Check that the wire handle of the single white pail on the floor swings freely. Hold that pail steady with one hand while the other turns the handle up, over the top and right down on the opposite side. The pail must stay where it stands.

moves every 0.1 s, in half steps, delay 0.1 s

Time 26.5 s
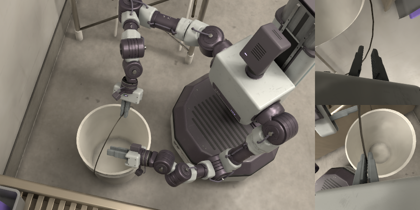C567 R496900396488578439406511533004e500854498 L482895363405520524469427439022e596921355

L535526485458516501500
L520534487451518499500
L511538489444520499500
L510536486444518499500
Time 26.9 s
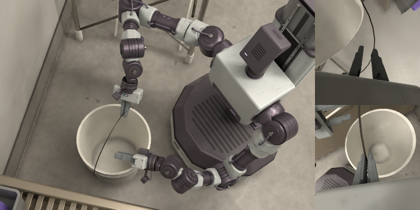C567 R496900396487578439406511533004e500854498 L488901360407527526464414464022e602921346

L510534486444520499500
L508532486446518500520
L508530486446518500500
L508528488446518500500
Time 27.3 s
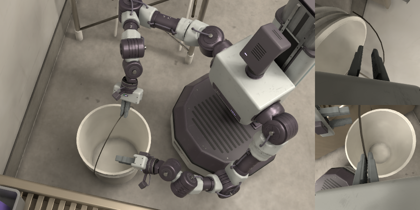C567 R496900396488578439406511533004e500854498 L489908357411537525462408502027e603918338

L506526487444520499500
L504524486444520501500
L504520485446518502500
L506518485446518500500
